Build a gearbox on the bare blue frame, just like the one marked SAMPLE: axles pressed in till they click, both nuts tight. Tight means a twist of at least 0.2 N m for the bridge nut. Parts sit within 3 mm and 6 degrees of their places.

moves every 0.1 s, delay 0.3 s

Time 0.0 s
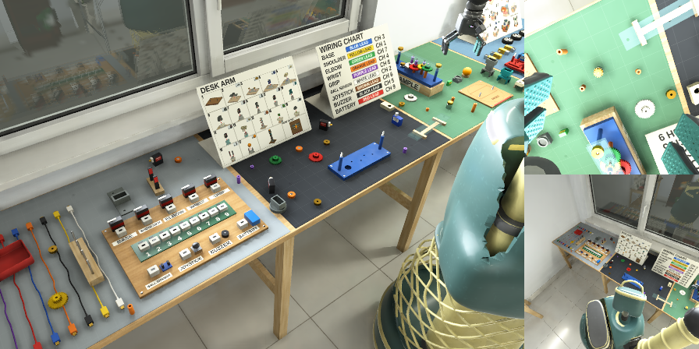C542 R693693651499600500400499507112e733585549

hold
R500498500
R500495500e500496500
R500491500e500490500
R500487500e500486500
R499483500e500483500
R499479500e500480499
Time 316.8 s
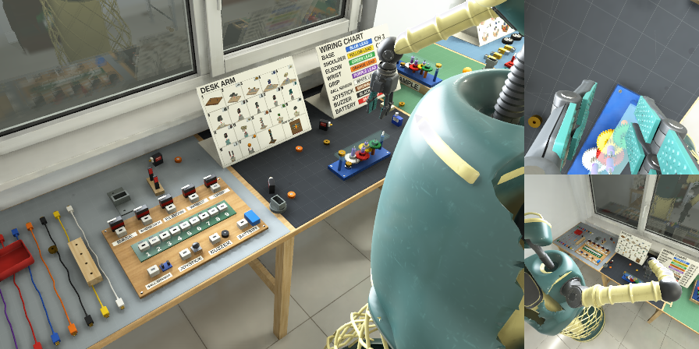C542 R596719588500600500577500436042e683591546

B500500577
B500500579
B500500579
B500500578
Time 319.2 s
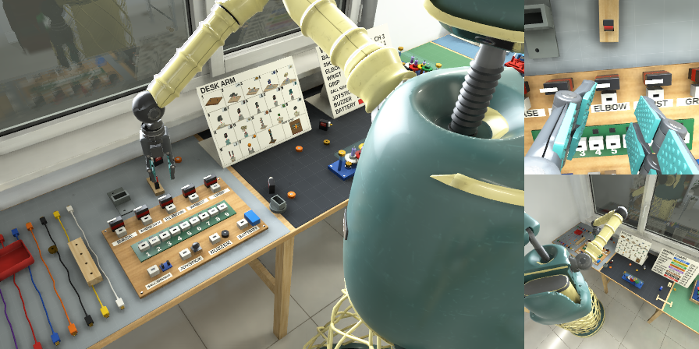C542 R414720492501600500595499530042e496592543

R503498501 B510500522
R502499501
R503499502
hold
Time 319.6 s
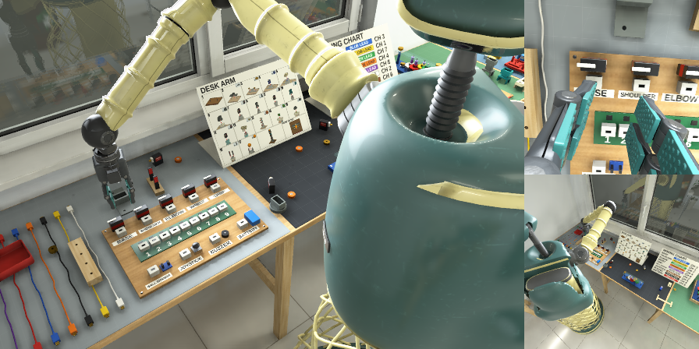C542 R395720471501600501591499541042e472592532

hold
hold
hold
hold
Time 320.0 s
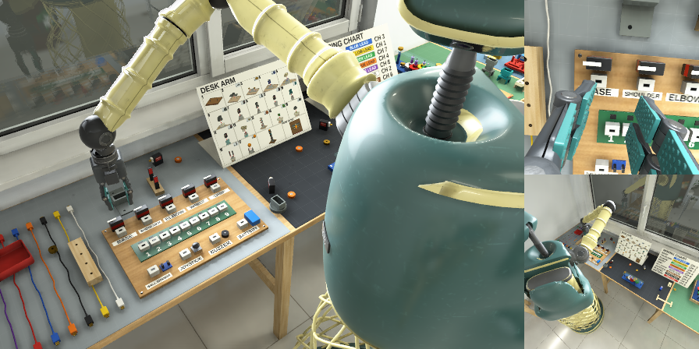C542 R396720471501600500591499541042e472592532

R491499496
R479500492
R466500488500501500500
R458500486e474508475
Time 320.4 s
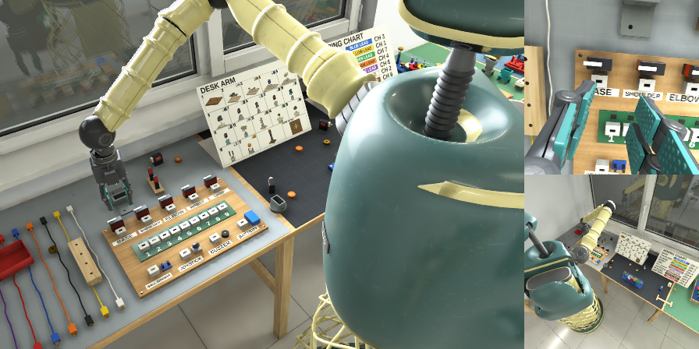C542 R395719471500600500591499541042e471592531

R453499485e472512473
R452500484500501501500e472514471
R451501484e472515469
R451504484500501501500e472519468
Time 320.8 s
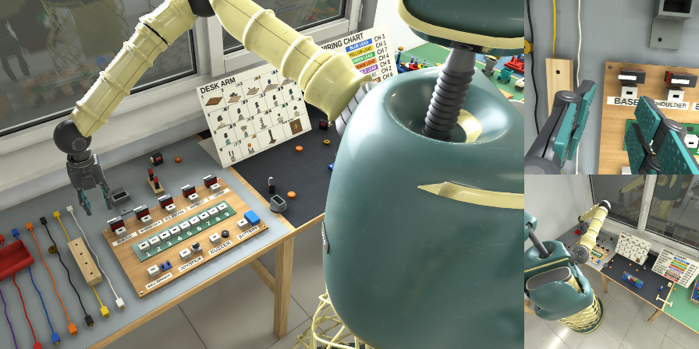C542 R374719464501600500592499540042e460595520

R453510484e473523467
R457519485500501501500e474528467
R465529488e478530470
R475537492500501501500e482532475
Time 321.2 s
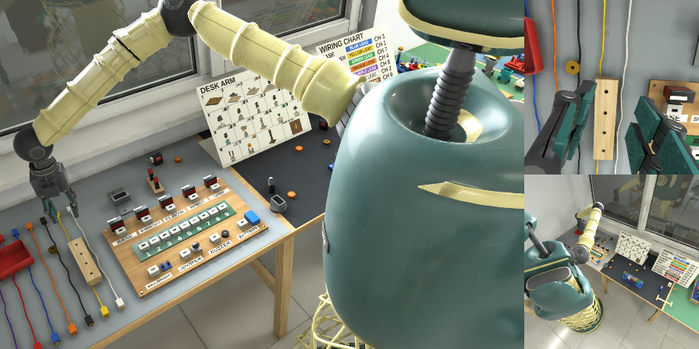C542 R356722458501600500592499539042e447604506

R486537496e488530484
R494532499501501502500e493522491
R499523500
R501513500500500501500
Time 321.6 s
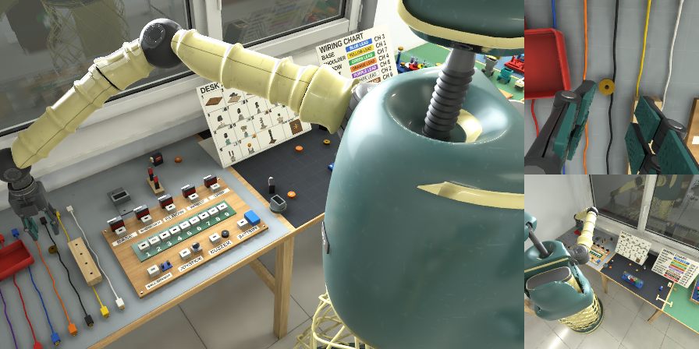C542 R344736454502600500593498538042e439618494

R501506500
hold
hold
hold
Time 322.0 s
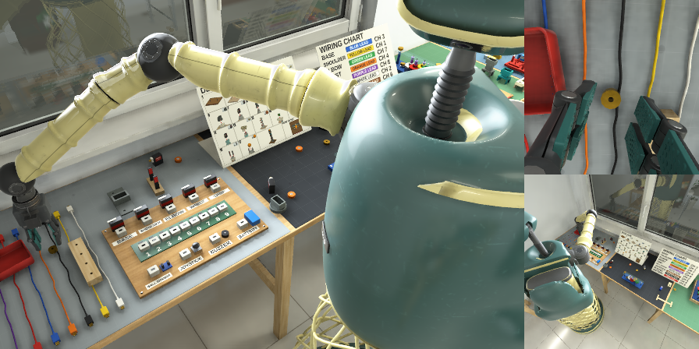C542 R344743454501600500593499537042e438622493

R500508500
R500516500
R500520499
R500518499
R501513500
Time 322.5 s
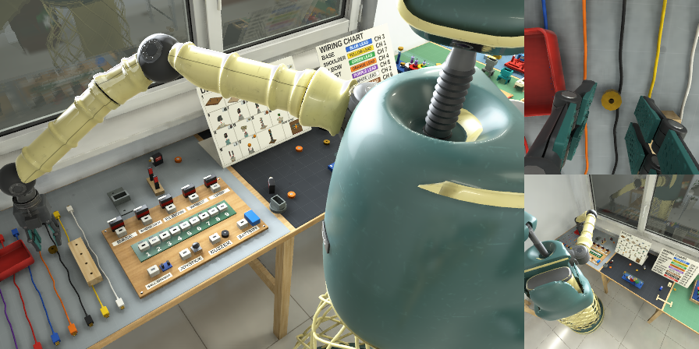C542 R344747454500600500593499537042e438625492

R501509500
hold
R500501500
R500499500500500500473
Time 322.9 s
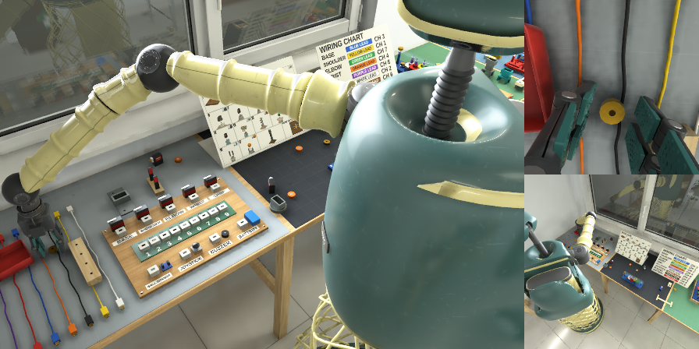C542 R344753454501600500593499537042e437629490

hold
hold
hold
hold
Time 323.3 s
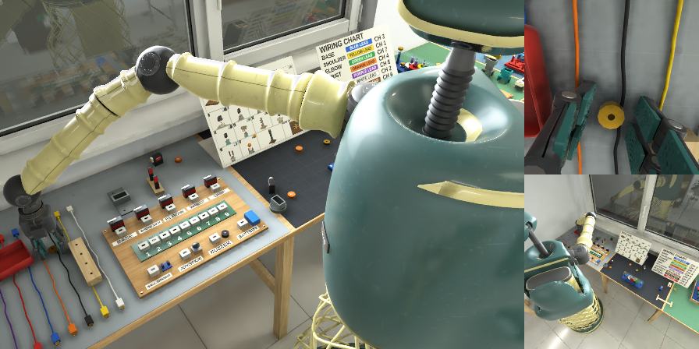C542 R344753454501600500593499537028e437629490

hold
R500499500500500500492
hold
hold
hold
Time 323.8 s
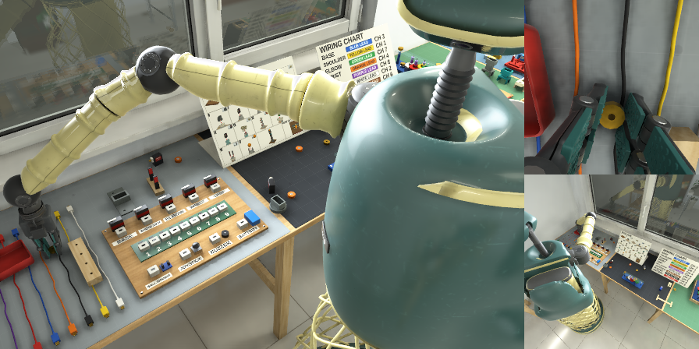C542 R344753454501600500593499537021e437629490

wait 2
R500488499
R501474499
R501458500500499500500e507475512
R504449500500497500500e509470515
R510446499500496500500e512464517
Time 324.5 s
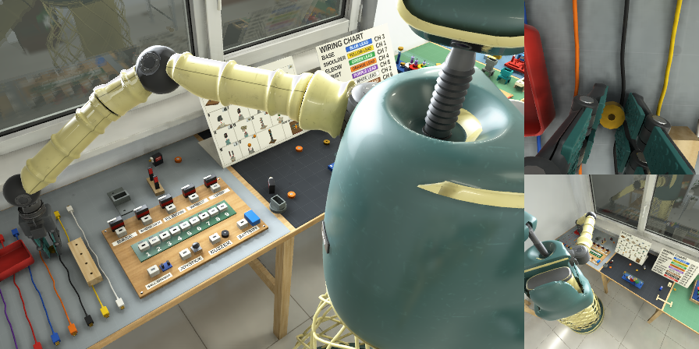C542 R344748454500600500593500537021e437625491

R520449499500494499500
R534460499500493499500
R545472499500494499500
R552485499500494499500e524474529
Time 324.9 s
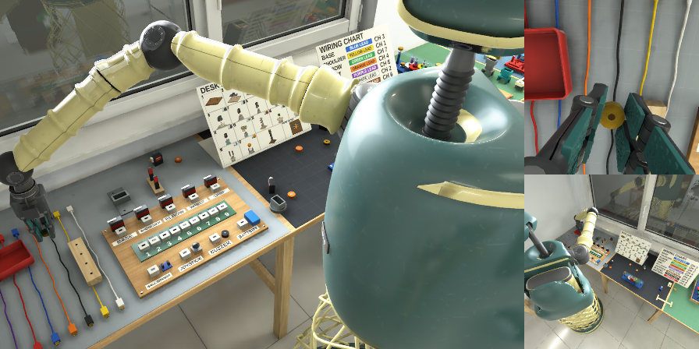C542 R348726454500600500590500543021e443609499

R553495499500494499500e523482528
R548500499500494499500e519487522
R539500498500495499500e516489517
R528500498500497499500e511494512
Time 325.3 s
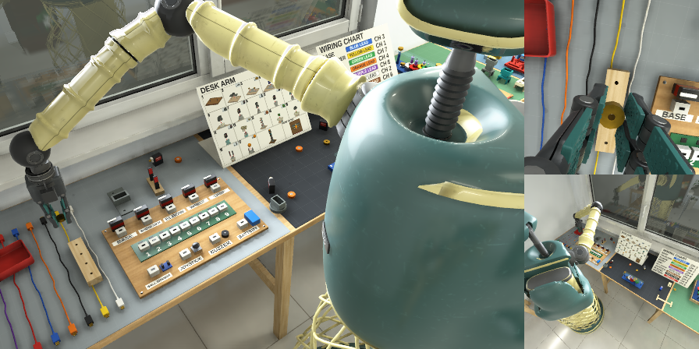C542 R369718454499600500586501551021e453597512

R518500499
R508500500500499499500
hold
hold
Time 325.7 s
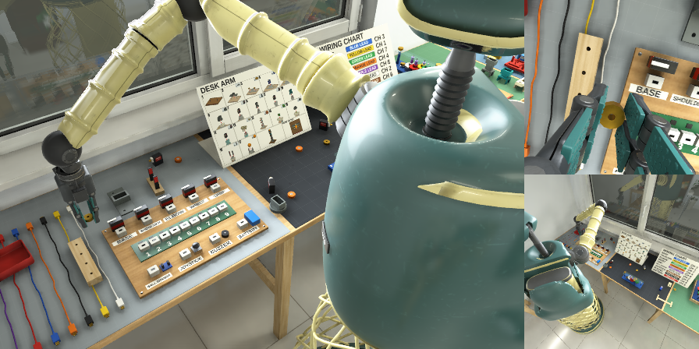C542 R382718454499600500583500556021e458593517

hold
hold
B498500495
B493500487
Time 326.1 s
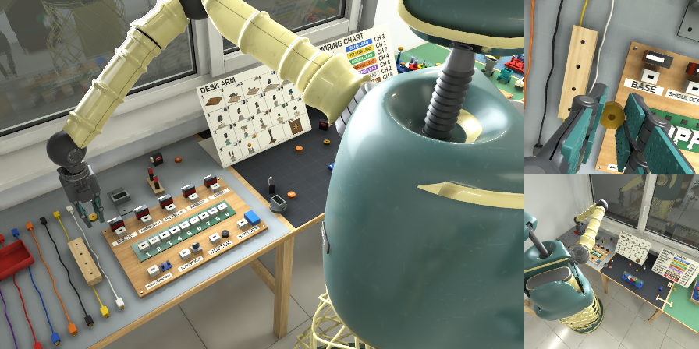C542 R383719454500600500583500556021e459593517

R502499500 B488500477
R503498501 B484501466
R502498501 B479501456
B475501450
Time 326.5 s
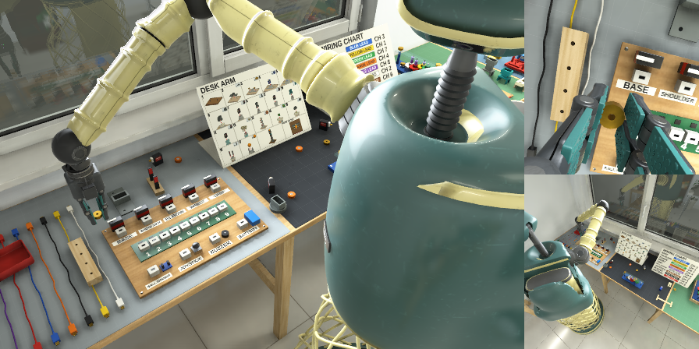C542 R388719461500600501585499553021e466593522

R502499500 B471502442
B467502435
R502498500 B464502431
B462503426
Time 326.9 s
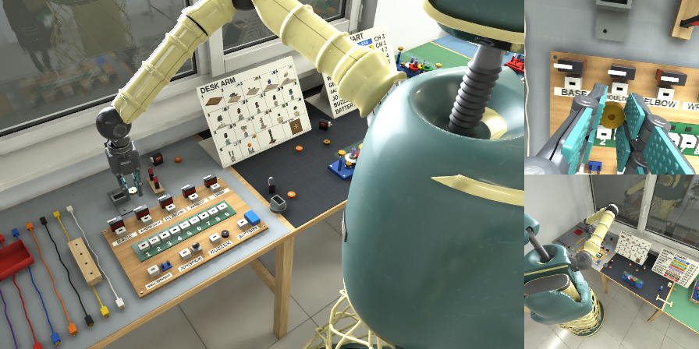C542 R412719489500600500592499540021e498593538

B460503422
R501499500500501500500 B459503421
B458503420
B458503421
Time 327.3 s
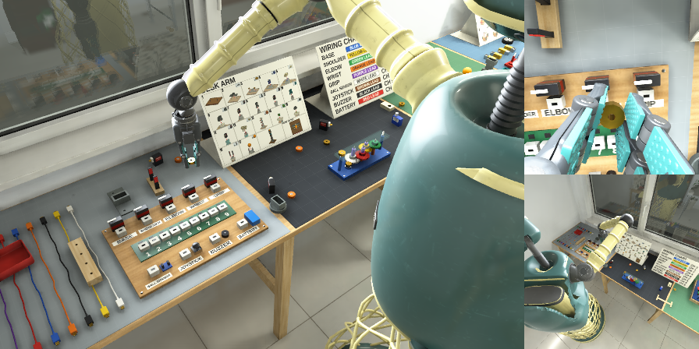C542 R455719524500600500598500518021e550593552

B460503422
B461503425
B463503429
R499499498 B466503435
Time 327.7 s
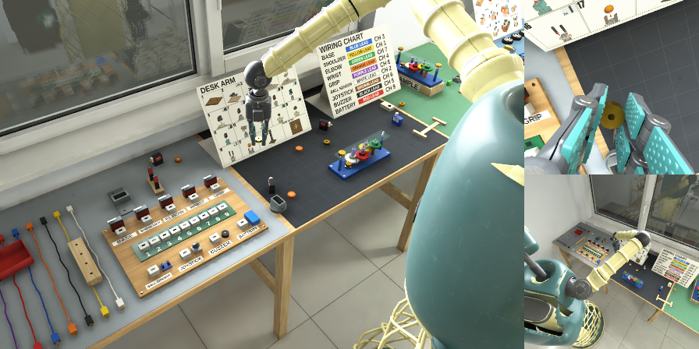C542 R517719552500600500599500490021e608593553

B469502441
B472502449
R498500499 B476502456
B481501464
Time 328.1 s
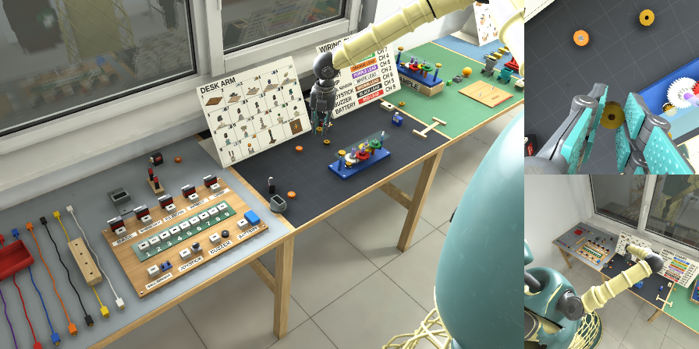C542 R559719560500600500596500473021e657593543

R498500500 B485501473
R497500500 B490501481
B495501491
R497500500500499499500
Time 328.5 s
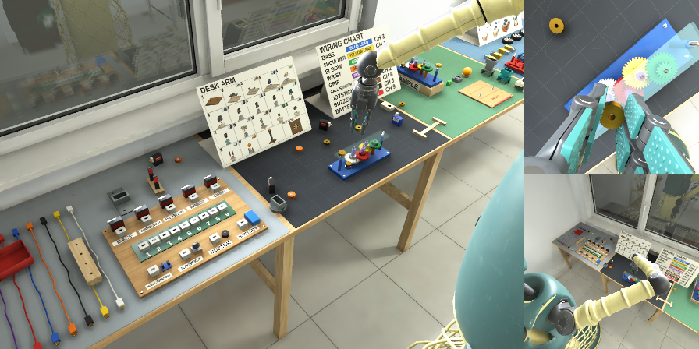C542 R588718561500600500592500462021e682593533

hold
R499500500500500500500
hold
R501499499
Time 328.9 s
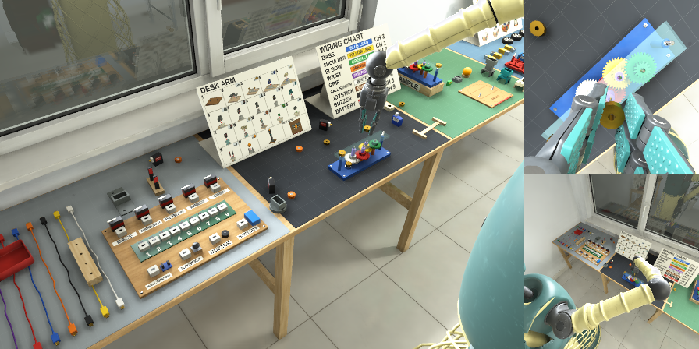C542 R590719561501600500592499461021e685593532

hold
hold
hold
hold
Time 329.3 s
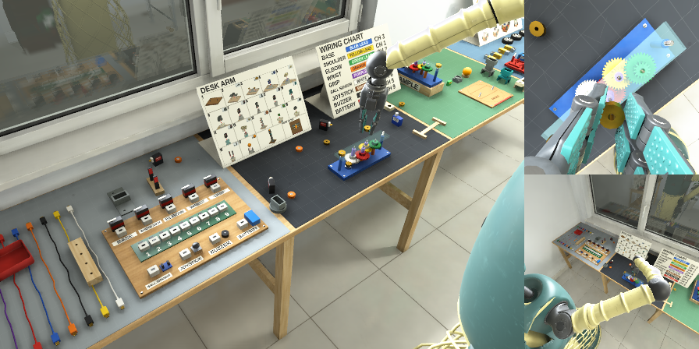C542 R591719561500600500592500461021e685593532

R510499507500497500500 B500500500
R521500515500494500500
R533501523500491500500e530508499
R540505528500489500500e533512499
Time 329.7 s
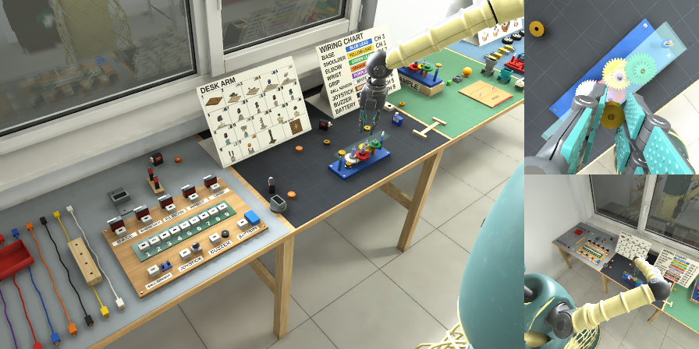C542 R594719563500600500593500464021e687593532

R534514524500490500500e526514500
R523521517500492500500e512515502
R511520508501494499500e503513503
R504514502501496499500e499507502
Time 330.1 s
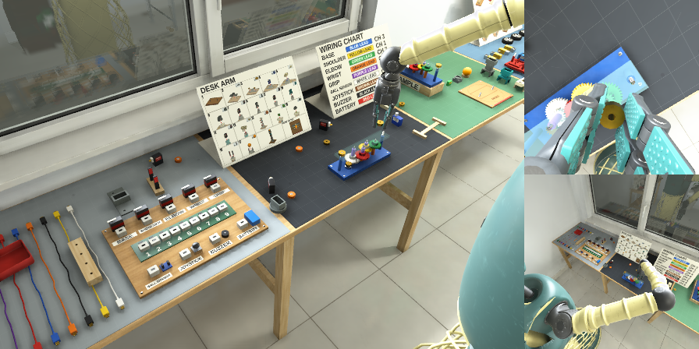C542 R607722573500600500597500476021e699598532

R501507500
hold
hold
hold
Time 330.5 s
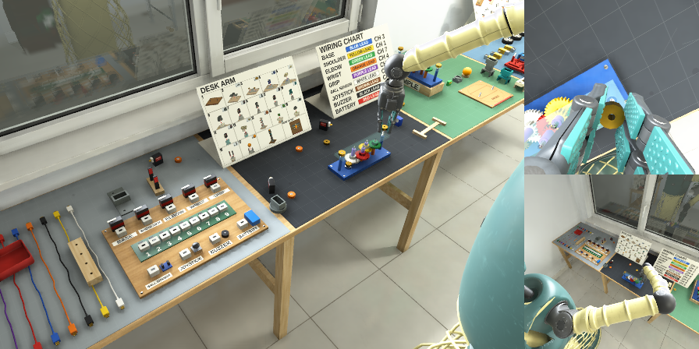C542 R611729575501600500599499483021e699602533

R499500499
R499502499
R499503499
R500504500
R500503500
R500503499
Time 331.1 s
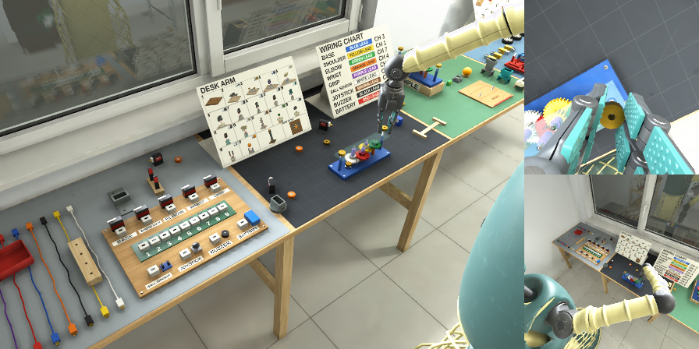C542 R611729575501600500599499483021e699602533

R499503499
R499503499
R500503500
R500503500
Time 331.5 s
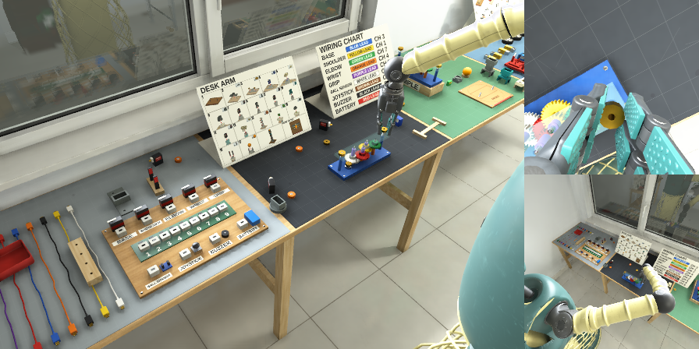C542 R611731575501600500599499483021e698603533

R500499499
R499499500
hold
hold
